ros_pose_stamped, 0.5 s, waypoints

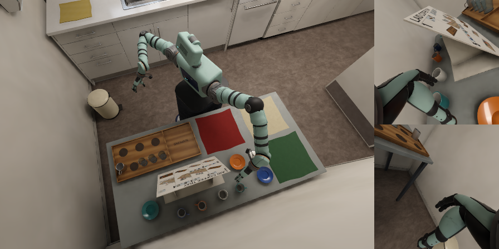R 399 -293 912, 0 1 -100, 100 0 0, 72, tips 13 -3 105, 18 81 105, 3 82 106. L 280 695 968, 0 0 -100, -99 -14 0, 80, tips 13 7 104, 18 -85 105, 3 -86 106. Base. Camera 611 598 2066, -24 -31 -92, -77 64 -2
right_pose: {position: {x: 0.3990, y: -0.2930, z: 0.9121}, orientation: {x: -0.708, y: -0.707, z: -0.003, w: 0.001}}
right_gripper: {position: 0.0719}
right_thumb: {thumb_x: 0.0129, thumb_y: -0.0031, thumb_z: 0.1047}
right_index: {index_x: 0.0179, index_y: 0.0813, index_z: 0.1053}
right_middle: {middle_x: 0.0033, middle_y: 0.0816, middle_z: 0.1056}
left_pose: {position: {x: 0.2802, y: 0.6946, z: 0.9679}, orientation: {x: 0.755, y: -0.656, z: 0.002, w: 0.001}}
left_gripper: {position: 0.0799}
left_thumb: {thumb_x: 0.0127, thumb_y: 0.0069, thumb_z: 0.1043}
left_index: {index_x: 0.0177, index_y: -0.0854, index_z: 0.1055}
left_middle: {middle_x: 0.0034, middle_y: -0.0859, middle_z: 0.1055}
base: {forward: 0.0000, left: 0.0000, turn_left: 0.000}

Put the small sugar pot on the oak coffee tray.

right_pose: {position: {x: 0.3991, y: -0.2926, z: 0.9116}, orientation: {x: -0.708, y: -0.707, z: -0.003, w: 0.002}}
right_gripper: {position: 0.0721}
right_thumb: {thumb_x: 0.0130, thumb_y: -0.0030, thumb_z: 0.1047}
right_index: {index_x: 0.0179, index_y: 0.0814, index_z: 0.1053}
right_middle: {middle_x: 0.0034, middle_y: 0.0817, middle_z: 0.1056}
left_pose: {position: {x: 0.4352, y: 0.7154, z: 0.9110}, orientation: {x: 0.722, y: -0.692, z: -0.001, w: -0.001}}
left_gripper: {position: 0.0801}
left_thumb: {thumb_x: 0.0128, thumb_y: 0.0071, thumb_z: 0.1048}
left_index: {index_x: 0.0178, index_y: -0.0862, index_z: 0.1055}
left_middle: {middle_x: 0.0034, middle_y: -0.0861, middle_z: 0.1055}
base: {forward: 0.0000, left: 0.0001, turn_left: 0.000}
